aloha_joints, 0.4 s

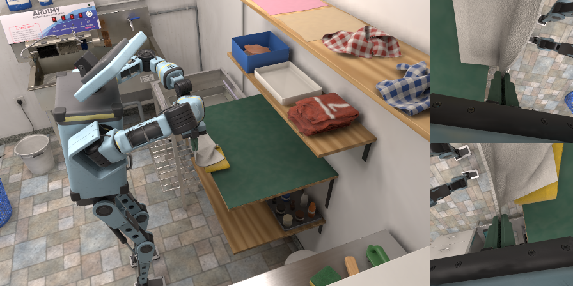R joints 124 19 -123 108 -72 70 -13, 390 -105 1033, -4 -14 -99, 100 -1 -4, 3. L joints 100 39 -98 109 90 -83 -20, 410 158 1002, -4 0 -100, -100 2 4, 3. Torso joints 511. Base. Camera 152 -1346 2092, 20 74 -64, 95 -30 -5
[1.739, 0.674, -1.717, 1.906, 1.568, -1.445, -0.357, 0.02, 2.171, 0.333, -2.142, 1.880, -1.249, 1.219, -0.223, 0.03, 0.511, 0.000, 0.000, 0.000]

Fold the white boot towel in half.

[1.711, 0.667, -1.725, 1.848, 1.581, -1.445, -0.411, 0.00, 2.100, 0.315, -2.135, 1.761, -1.225, 1.227, -0.315, 0.03, 0.511, 0.000, 0.000, 0.000]
